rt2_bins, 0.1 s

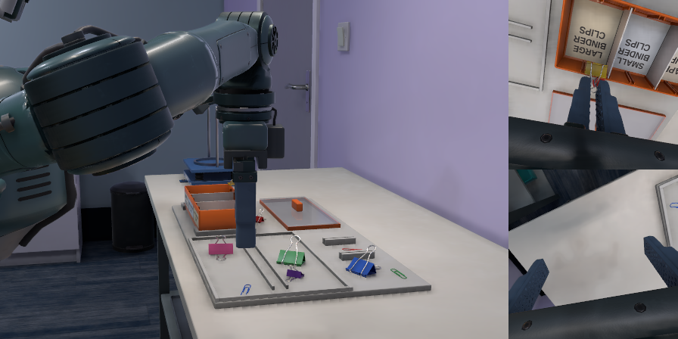R 393 -136 958, 0 0 -100, 0 100 0, 110. L 396 398 920, 1 0 -100, -21 98 0, 8. Base. Camera 377 -887 1157, 4 98 -18, 100 -4 0

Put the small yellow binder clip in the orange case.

0 128 128 128 128 128 128 0 116 136 127 128 129 126 240 128 128 128
